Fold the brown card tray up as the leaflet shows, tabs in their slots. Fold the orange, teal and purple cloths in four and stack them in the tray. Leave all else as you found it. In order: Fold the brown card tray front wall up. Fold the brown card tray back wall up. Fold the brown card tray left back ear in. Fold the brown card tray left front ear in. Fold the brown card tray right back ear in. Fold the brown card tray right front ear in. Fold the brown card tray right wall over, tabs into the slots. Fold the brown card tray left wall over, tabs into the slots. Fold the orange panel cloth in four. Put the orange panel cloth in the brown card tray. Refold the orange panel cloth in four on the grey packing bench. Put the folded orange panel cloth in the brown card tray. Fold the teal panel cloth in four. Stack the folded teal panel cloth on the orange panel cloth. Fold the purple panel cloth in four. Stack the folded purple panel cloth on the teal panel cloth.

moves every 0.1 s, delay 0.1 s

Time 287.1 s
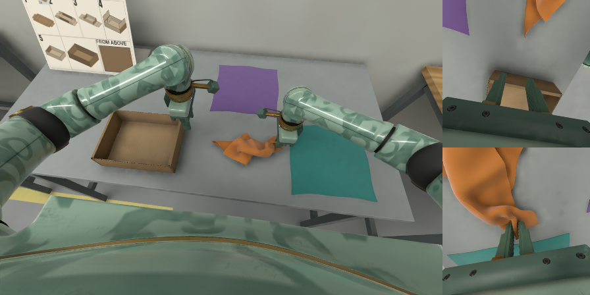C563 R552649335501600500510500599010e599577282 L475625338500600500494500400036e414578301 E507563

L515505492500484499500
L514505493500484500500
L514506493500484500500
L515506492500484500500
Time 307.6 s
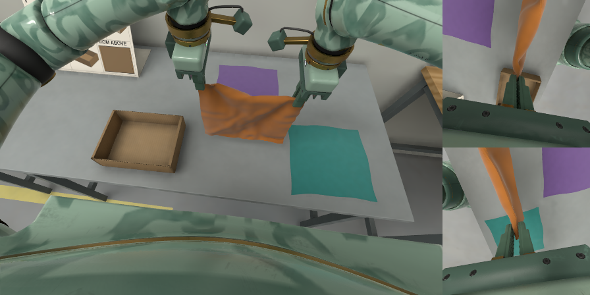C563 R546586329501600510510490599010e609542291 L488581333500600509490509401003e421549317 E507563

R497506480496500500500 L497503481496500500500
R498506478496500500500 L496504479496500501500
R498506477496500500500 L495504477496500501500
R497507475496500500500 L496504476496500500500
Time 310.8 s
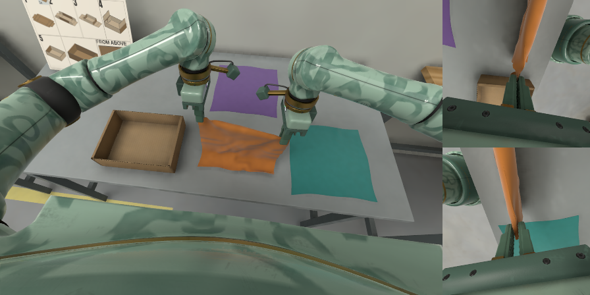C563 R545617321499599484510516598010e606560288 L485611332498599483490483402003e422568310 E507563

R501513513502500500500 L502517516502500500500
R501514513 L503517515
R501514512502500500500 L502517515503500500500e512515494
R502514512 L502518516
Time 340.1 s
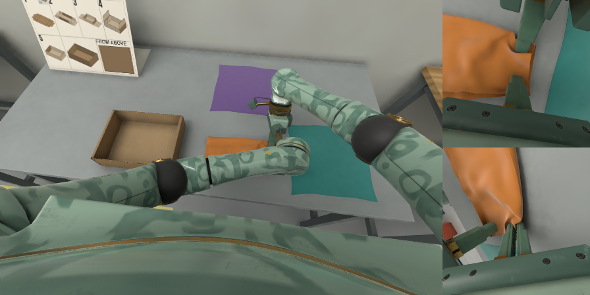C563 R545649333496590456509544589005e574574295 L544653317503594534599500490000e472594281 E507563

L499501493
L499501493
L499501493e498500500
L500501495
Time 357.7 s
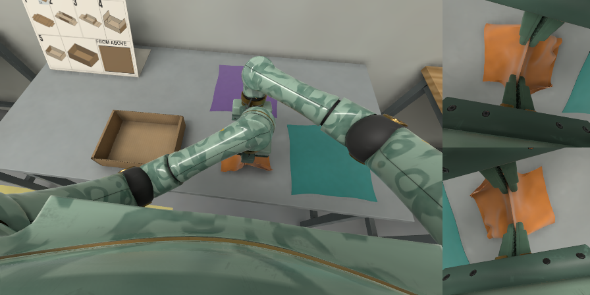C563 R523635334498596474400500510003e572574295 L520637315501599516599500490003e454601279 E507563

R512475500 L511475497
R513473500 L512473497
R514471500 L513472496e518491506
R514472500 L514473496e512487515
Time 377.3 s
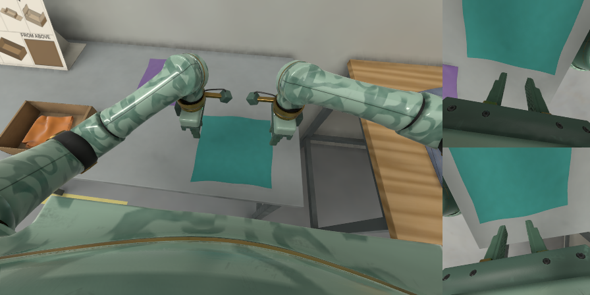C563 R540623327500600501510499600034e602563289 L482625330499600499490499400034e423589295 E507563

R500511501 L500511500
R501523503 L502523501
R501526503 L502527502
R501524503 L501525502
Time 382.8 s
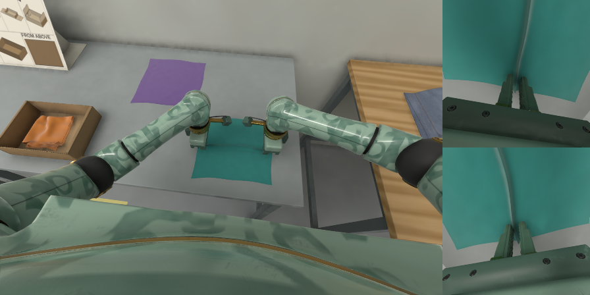C563 R541651330500600502510498599013e595577285 L484654332500600499490499400012e430598285 E507563

R500504499
L499503499500500500497
hold
R500503499 L499504499500500500506
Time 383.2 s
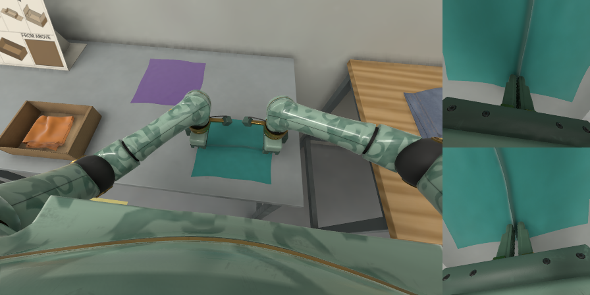C563 R540652330500600501510499600007e594577285 L484654332500600499490499400003e430598285 E507563

hold
R500503499500500500497 L500504499499500500497
hold
R501504499 L499503499
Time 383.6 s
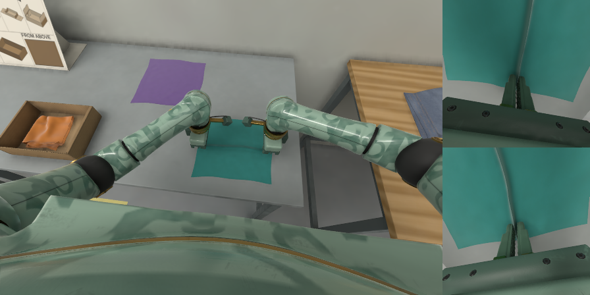C563 R540652330500600502510498600003e594577285 L484654332500600499490499401003e430598285 E507563

R501504500499500500504 L499503499500500500504
R501504500499500500497 L499504500500500500497
R501503499
hold
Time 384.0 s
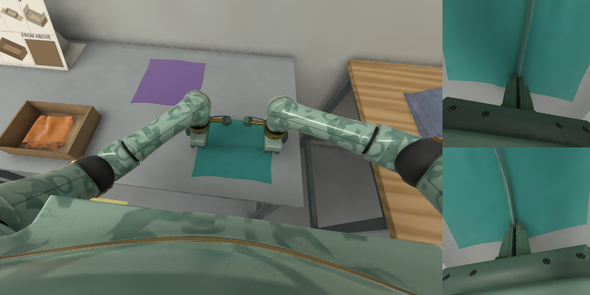C563 R541652330500600501510499600002e594577285 L484654332500600499490499401002e430598285 E507563

hold
R500504500 L499503499
hold
hold
hold
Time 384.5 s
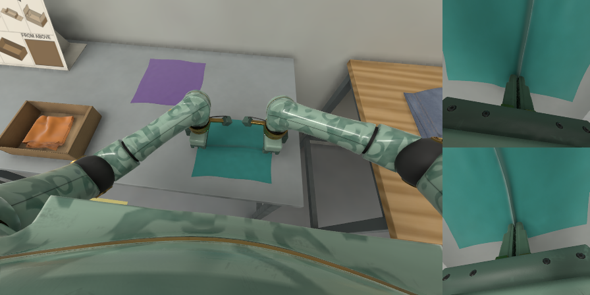C563 R540652330500600501510499600002e594577285 L484654332500600499490499401002e430598285 E507563

R500499500 L500499500
R500494500 L500494501
R500488502 L500488502
R500485502 L500485501501500500500
R500485502 L500485502
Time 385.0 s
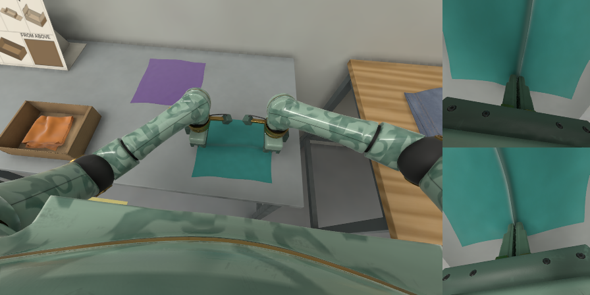C563 R540649330500600501510499600002e595576285 L484651332500600499490499401002e430598285 E507563

R500484504 L500484504
R500483505499500500500 L501483505
R500482505 L501482505
R501480507 L501480506
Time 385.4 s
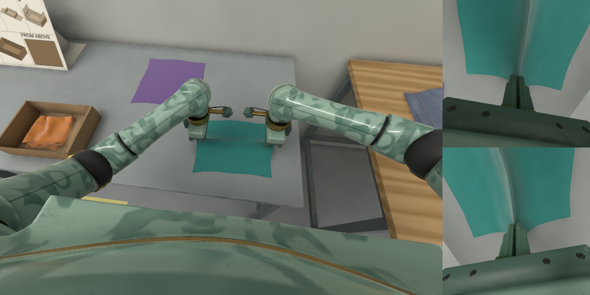C563 R540642332500600500510500600002e596573287 L484644334500600500490500400002e429596287 E507563

R501478510 L501477510
R501474514 L501475514
R502472517 L502472518
R502473518 L502472519
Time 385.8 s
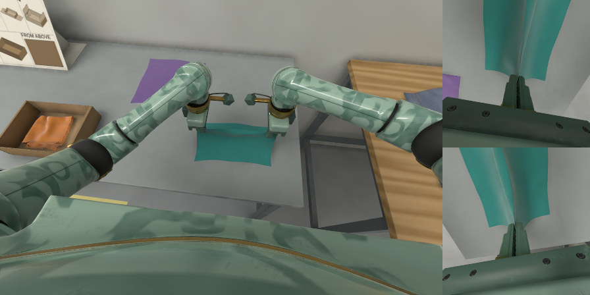C563 R541632336500600500510500600002e596567290 L484634339500600500490500400002e430592293 E507563

R502474519 L502473519
R502477518 L501477518e508487514
R501481515 L501481516
R501486512501500500500 L502486513501500500500
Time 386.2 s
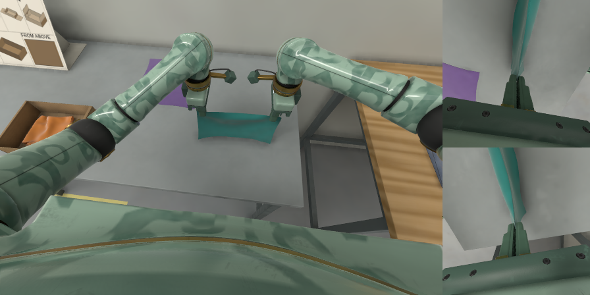C563 R542621344500600500510500600002e595561295 L485623347500600500490500400002e433585300 E507563

R501489510 L502489511502500500500
R501491509502500500500 L501491510
R501493509 L500492509502500500500
R501495508 L501494507
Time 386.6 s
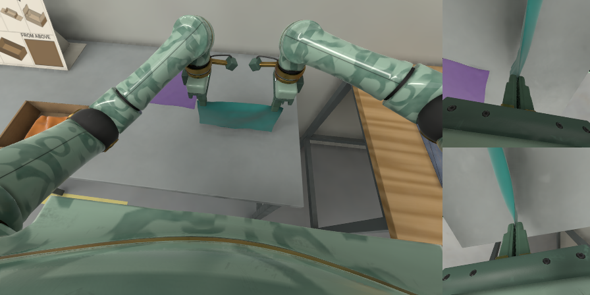C563 R542615349500600501510499600002e593558297 L486618352500600501490501401002e435582304 E507563

R501496506501500499500 L501497506
R500498503 L500498504501500499500
R500499500501500500500
hold
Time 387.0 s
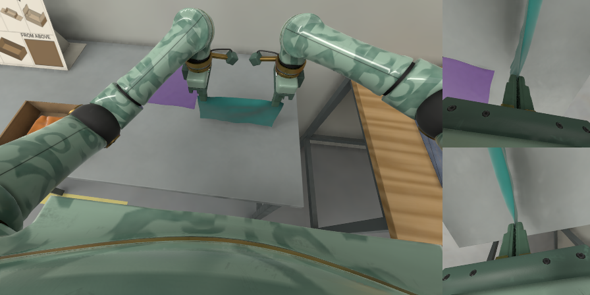C563 R542614352501600503510497600002e592557297 L486616355500600503490503401002e436580305 E507563

hold
R500500500
L500500499
L501500499
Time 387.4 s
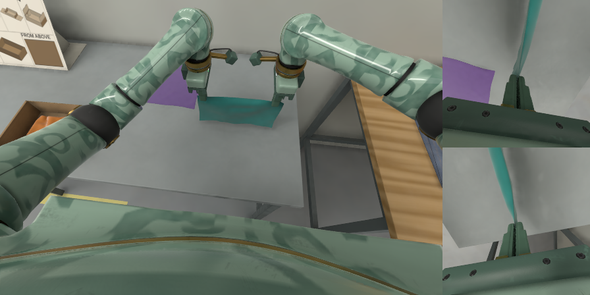C563 R542614352500600503510497599002e592557297 L486616355501600503490503401002e436580305 E507563

L501500499
hold
hold
hold
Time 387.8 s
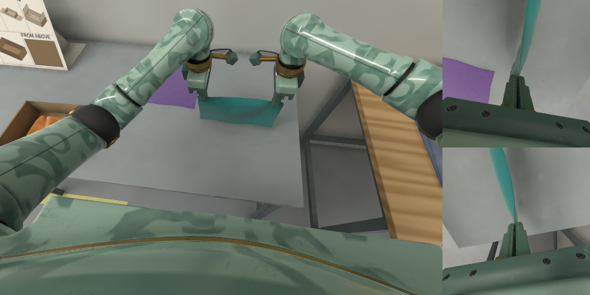C563 R542614352500600503510497599002e592557297 L486616355501600503490503401002e436581305 E507563

hold
hold
hold
hold
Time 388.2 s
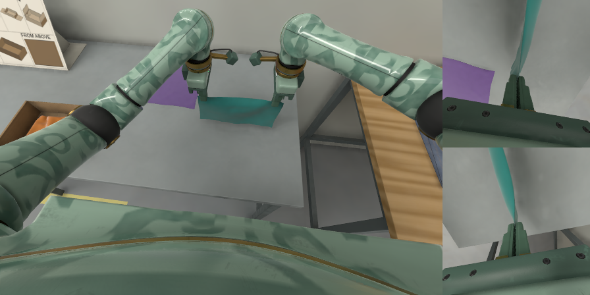C563 R542614352500600503510497599002e592557297 L486616355501600503490503401002e436581305 E507563

hold
hold
hold
R500501499 L500501499
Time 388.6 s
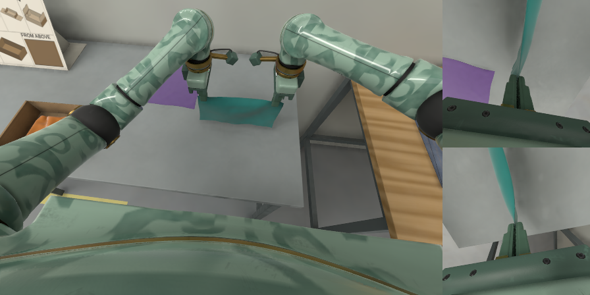C563 R542614352500600503510497599002e592557297 L486616355501600503490503401002e436581305 E507563

R500505498501500500500 L500505498501500500500
R500510496503500500500 L500510496503500500500
R499512494504500499500 L499512494504500500500
R499511492504500499500 L499511492504499500500
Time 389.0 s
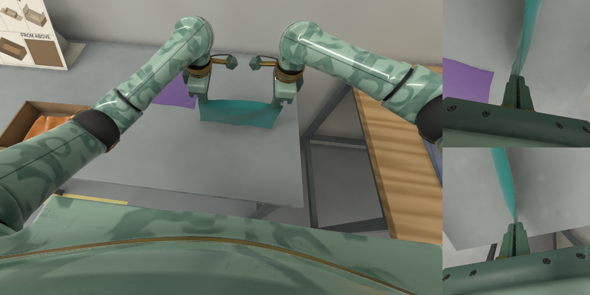C563 R542617351501600506510494599002e593559296 L486619354501600506490506401002e436582303 E507563

R499509489504500500500 L499509490504500499500
R498508486504500500500 L498508487505500499500
R498506484505500500500 L498506484505500500500
R498506481505500500500 L498506482505500500500e491513485
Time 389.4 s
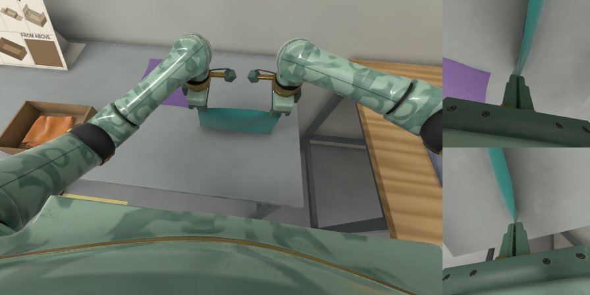C563 R542621346501599512510488599002e596562293 L486624349501599513490513401002e432587298 E507563

R498506480504500499500 L498506481505500499500e491513484
R498506481504500499500 L498506481504500499500e490511484
R498507482505500500500 L498507482505500500500
R498508483506500500500 L498508483506500500500
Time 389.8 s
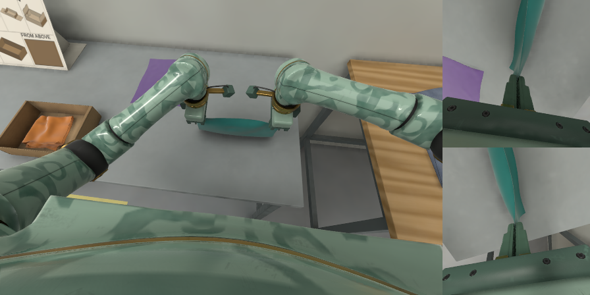C563 R541624338502598520510480598002e601564289 L485626341502598520490520402002e428593291 E507563

R498508483506500499500 L498508484506500499500
R499508484506500499500 L498508484506500499500
R498509484506500499500 L498509484506500499500
R498509484506500500500 L498510485506500500500
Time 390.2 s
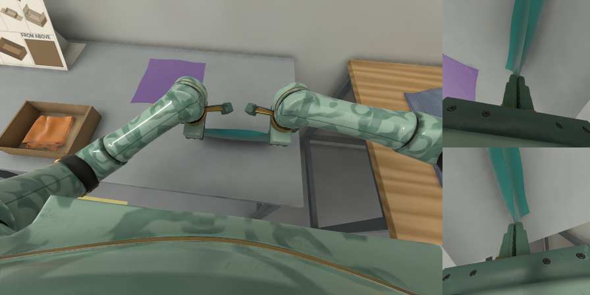C563 R540628331503596529509471595002e604568285 L484630334503596529491529405002e423596284 E507563

R499511484506499499500 L499512484506500500500
R499513484506499499500 L499513484506500499500
R498515484506500500500 L498515484506500499500
R498516483506500500500 L498516485506500499500
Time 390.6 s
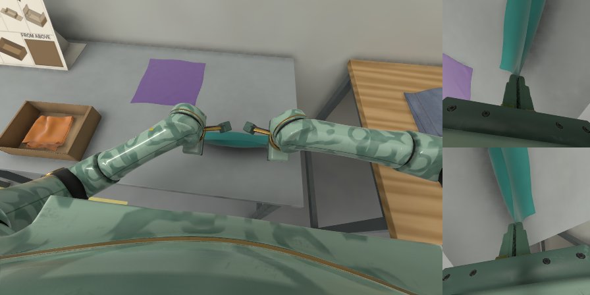C563 R540633324504593537509463592002e606572281 L484636327504593537491538408002e418599277 E507563

R498515485506500499500 L499515486506500499500
R498514487506500499500 L499514487506500499500
R499513489505500500500 L499513489505500500500
R499513489504500500500 L499513490503500500500
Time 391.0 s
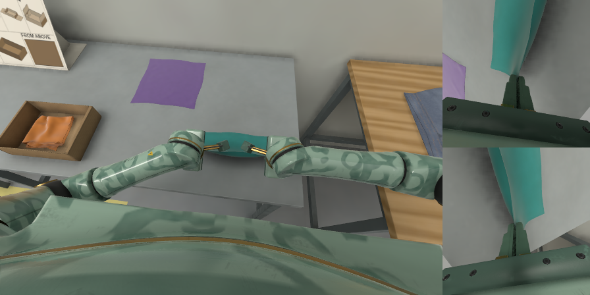C563 R539640318504589545508455589002e606578276 L483642321505589545491546411002e414600271 E507563

R499512490503500499500 L499512491503500500500
R499511491503500499500 L499511491503500500500
R499510492503500500500 L499510492503500499500
R499509492503500500500 L499509493503500499500
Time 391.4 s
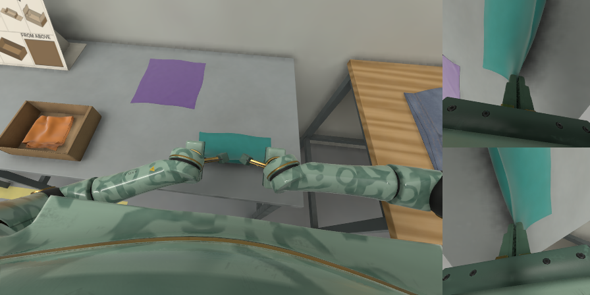C563 R539645315505587550508450586002e605582272 L483648318505587549491550414002e412601267 E507563

R500508494503500500500 L499509493502500500500
R500508495502500500500 L499508495502500500500
R500505497501500500500
L500501499501500500500
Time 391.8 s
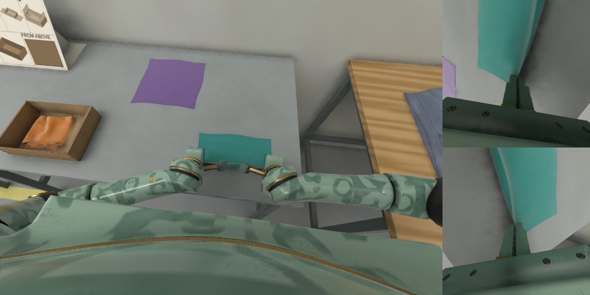C563 R539649312505585552508447585002e605584269 L482651315505585552492553415002e411601265 E507563

hold
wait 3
L500500501
hold
hold
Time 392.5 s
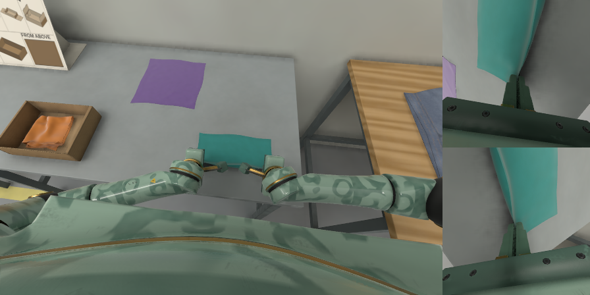C563 R539649312505585553508447585002e605585269 L482652315505585553492553416002e411601265 E507563

L500499500
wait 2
R500498501500500500511 L500497501500500500511
R500496502500500500520 L500495502500499500520
R500496502 L500495502
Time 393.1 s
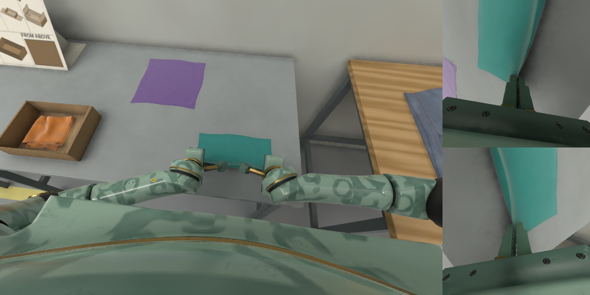C563 R539649312505585553508447585014e605585269 L482651316505585553492553416004e411601265 E507563

L500497501
R500498498499500500500 L500498498499500500500
R499498494497500500500 L499499494497500500500
R499499491497500500500 L499499491497500500500
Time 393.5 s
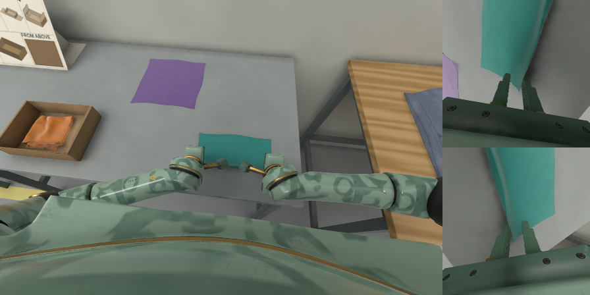C563 R539648312505585552508448585022e605584269 L482650316505585552492552415022e411601265 E507563

R499499490497500500500 L499499490497500501500
R499499489496500501500 L499499489495500501500
R499498489494500501500 L499498489494500500500
R499497491494500500500 L499498491494500500500
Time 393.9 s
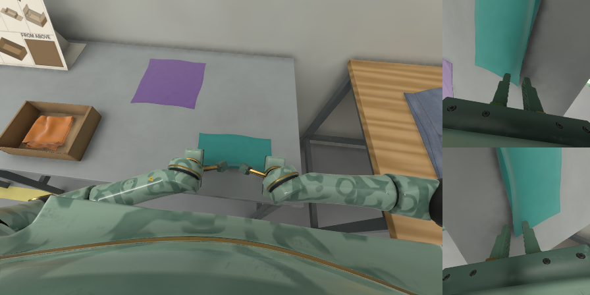C563 R538647308504588547508452588022e605584269 L482649312504588547492547412022e411602263 E507563

R499497493494500500503 L499497493494500501503
R499496495494500501500 L499496495494500501500
R500493498493500501505 L500494497493500501500
R500491499492500501500e502491510 L500491499492500501500
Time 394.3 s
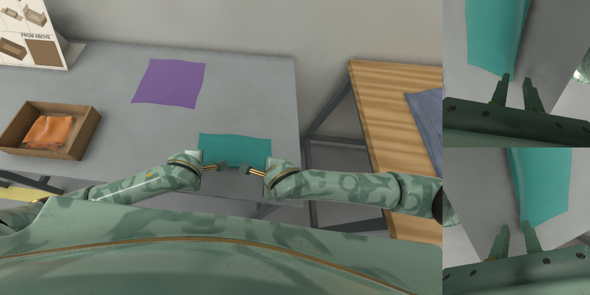C563 R538646305504592539509461592025e606583269 L482648309504592539492539408025e412602263 E507563

R500489500492500501500 L500488500492500501505
R500486502492500500500 L500486501493500501500e507500509
R500485503493500500500 L500486503493500501500e507499510
R500491502496500500500 L500491503e506500505
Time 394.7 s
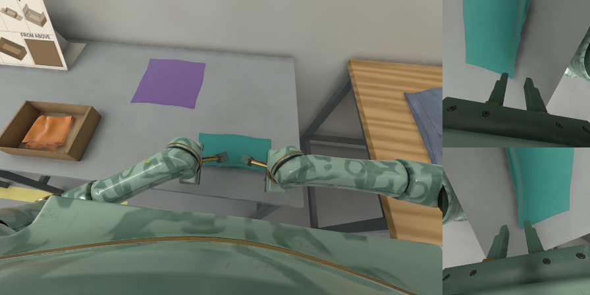C563 R538641305503596528509472596028e607579274 L482643308503596528491528404030e415603265 E507563

R500497500498500500503
hold
hold
hold
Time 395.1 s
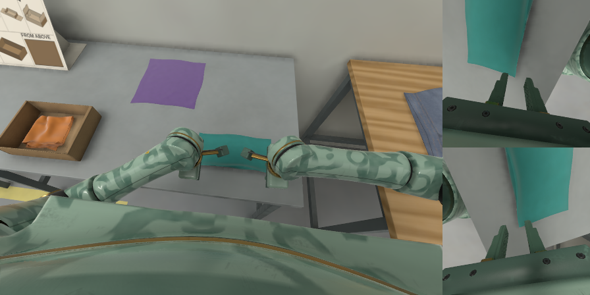C563 R538639306503597524509476597031e607578275 L482641309502597524491525403030e417603266 E507563

hold
R500498501500506502500 L501496506498506501503
R500496502500512503504 L502493513496512502505
R500495502500513503500 L503493517495514503500
R499495501500513503503 L503493516495514503500
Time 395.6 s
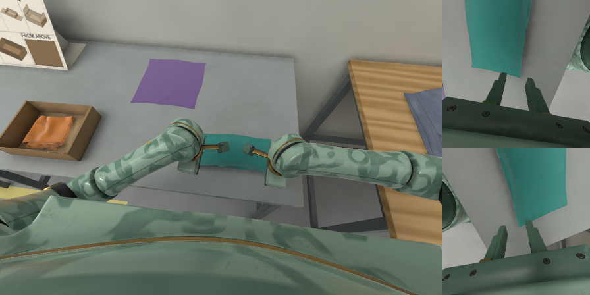C563 R538638306502597524520476595035e607578275 L482639313503598520480520404035e417602270 E507563

R499495501500514503500 L503493515495513502500
R498496502500513503500 L503494514496513502504
R498497502500513503500 L504495514496514502500
R498497502500514503505 L504496513495514503500
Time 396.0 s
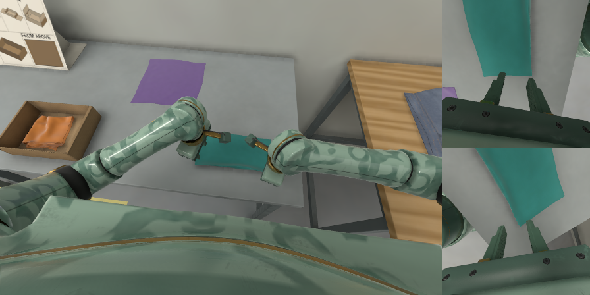C563 R537636307502597523540478589037e606578275 L484637320503599513460512409039e420599279 E507563

R498498503500513503500 L503497513495513503500
R497499503500513503500 L504498513496513502504
R497499503500514503500 L505499512496514501500
R496500503500514502503 L505500512496515500500
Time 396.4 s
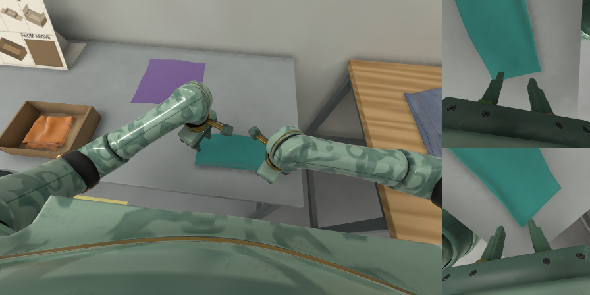C563 R536635308502597522559481579042e605579275 L485636326501600505441504419043e424595286 E507563

R495500502499515502500 L507500513496515499500e512497509
R494500503499515503500 L508500513495515499504e515497509
R493501504500515503500 L509501513496515500500
R491501504500515503504 L510501512496515500500
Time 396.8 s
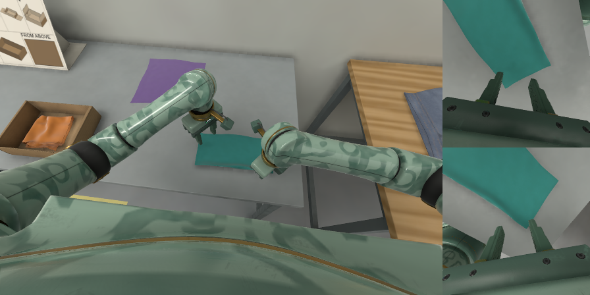C563 R534636310503598521576484563045e602581276 L488636331502600497424499435047e429593291 E507563

R491501503500514503500 L511501511496515500500
R490501504500514503500 L511502510496515499504
R490501504500515503500 L511502508496515499500
R490501504500515503504 L511502507496515499500
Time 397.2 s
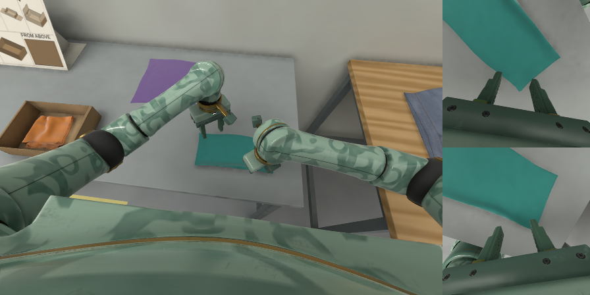C563 R530636311502598520589489545049e598583277 L493637336501599489411496454051e436590296 E507563

R490501505500515503500 L511502504496515500500
R490501505500514503500 L511502501496515500503
R490501504500512503500 L511502499497513499500
R489502504500510502503 L511503498497510498500
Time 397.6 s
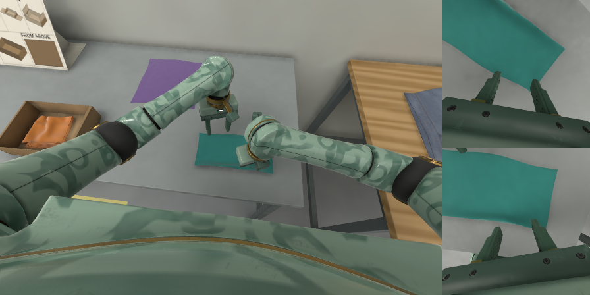C563 R525637314502598519597493524053e593585279 L498638338498598483403494476054e444587299 E507563

R489503504499509502500 L512504498498509498500
R489504505499509502500 L513505498498508499503
R489505505500509502500 L514505498498508499500
R488506504500508502503 L514505498498509498500
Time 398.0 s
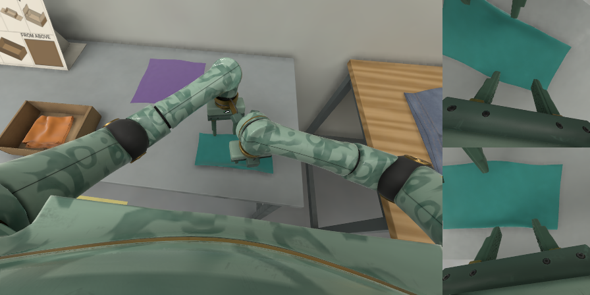C563 R520639316502598517599497510056e588586280 L503640337498598479401495489057e450586300 E507563

R487506505499508502500 L515506498498509498500
R488506505499509501500 L516507498498509498503
R488506505500509501500 L516507498498509498500
R488506505500508502500 L515506497498508499500
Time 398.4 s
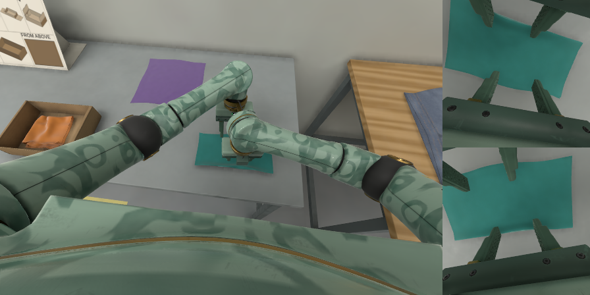C563 R515642318502599516600499497059e582588281 L510643337497597475400498504060e458583300 E507563

R492504503500505502500 L509504498500505499500
hold
L500500499500500500500
hold
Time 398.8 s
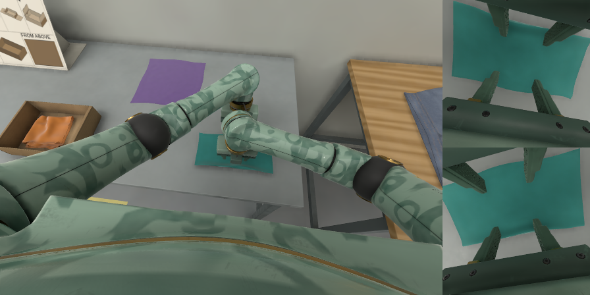C563 R512643319501599516600501491059e579589281 L513645336497597475400499510060e463581300 E507563

L500499500
L500500500
R501504500 L500504500
R502509500 L501508500
